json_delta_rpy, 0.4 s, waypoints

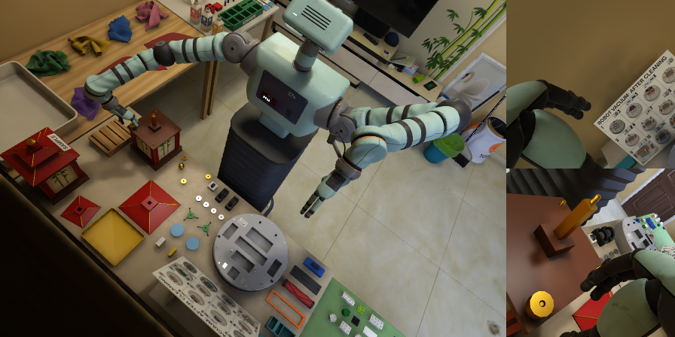R 371 -473 227, 0 1 -100, -30 95 1, 44, tips 12 11 104, 20 67 106, 5 68 105. L 366 292 640, 1 0 -100, -100 -1 -1, 81, tips 13 10 103, 18 -89 104, 3 -90 105. Base. Camera 816 234 1320, -51 -15 -85, -59 77 22

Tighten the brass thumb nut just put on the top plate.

{"right": {"position": {"x": -24.0, "y": -11.9, "z": -5.3}, "rotation": {"roll": -0.5, "pitch": 0.0, "yaw": 0.0}, "grip": 0.55, "thumb": {"thumb_x": 0.1, "thumb_y": -0.2, "thumb_z": 0.0}, "index": {"index_x": 0.0, "index_y": 0.2, "index_z": 0.0}, "middle": {"middle_x": 0.0, "middle_y": 0.1, "middle_z": 0.0}}, "left": {"position": {"x": -0.3, "y": -0.1, "z": 0.1}}, "base": {"forward": -0.1, "left": 0.0, "turn_left": 0.0}}
